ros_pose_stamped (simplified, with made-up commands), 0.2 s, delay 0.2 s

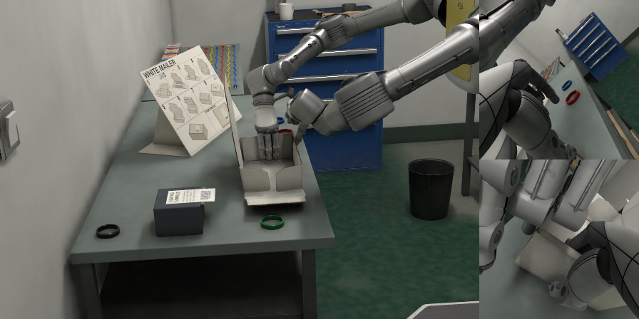R 622 -125 898, 0 1 -100, 2 100 1, 11, tips 17 40 132, 24 66 133, 6 67 133, -11 69 130. L 541 -147 962, 15 -47 -87, 4 88 -47, 45, tips 12 -8 134, 16 -93 135, 7 -47 81, -11 -44 71. Base. Camera 686 1708 1580, 2 -94 -35, -100 1 -6
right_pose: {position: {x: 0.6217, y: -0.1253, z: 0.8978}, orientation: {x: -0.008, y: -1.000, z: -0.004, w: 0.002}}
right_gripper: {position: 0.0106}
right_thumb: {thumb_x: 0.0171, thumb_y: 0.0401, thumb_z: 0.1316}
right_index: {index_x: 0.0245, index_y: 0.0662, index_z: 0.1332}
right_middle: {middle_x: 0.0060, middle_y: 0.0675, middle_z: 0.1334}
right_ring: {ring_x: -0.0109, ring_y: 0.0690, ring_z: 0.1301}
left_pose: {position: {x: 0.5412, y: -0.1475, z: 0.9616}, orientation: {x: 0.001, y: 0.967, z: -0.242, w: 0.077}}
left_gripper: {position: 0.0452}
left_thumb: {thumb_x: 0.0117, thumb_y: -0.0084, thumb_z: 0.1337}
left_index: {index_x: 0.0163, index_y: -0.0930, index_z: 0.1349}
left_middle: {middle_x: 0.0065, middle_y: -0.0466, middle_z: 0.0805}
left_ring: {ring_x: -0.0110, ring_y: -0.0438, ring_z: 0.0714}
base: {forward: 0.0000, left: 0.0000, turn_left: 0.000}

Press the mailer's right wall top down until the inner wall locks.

right_pose: {position: {x: 0.6195, y: -0.1286, z: 0.9022}, orientation: {x: -0.008, y: -1.000, z: 0.000, w: 0.002}}
right_gripper: {position: 0.0000}
right_thumb: {thumb_x: 0.0192, thumb_y: 0.0716, thumb_z: 0.1164}
right_index: {index_x: 0.0219, index_y: 0.0479, index_z: 0.1272}
right_middle: {middle_x: 0.0061, middle_y: 0.0561, middle_z: 0.1304}
right_ring: {ring_x: -0.0109, ring_y: 0.0649, ring_z: 0.1297}
left_pose: {position: {x: 0.5420, y: -0.1481, z: 0.9621}, orientation: {x: 0.004, y: 0.967, z: -0.244, w: 0.079}}
left_gripper: {position: 0.0448}
left_thumb: {thumb_x: 0.0116, thumb_y: -0.0088, thumb_z: 0.1338}
left_index: {index_x: 0.0163, index_y: -0.0931, index_z: 0.1349}
left_middle: {middle_x: 0.0066, middle_y: -0.0462, middle_z: 0.0802}
left_ring: {ring_x: -0.0110, ring_y: -0.0438, ring_z: 0.0715}
base: {forward: -0.0001, left: 0.0000, turn_left: 0.000}
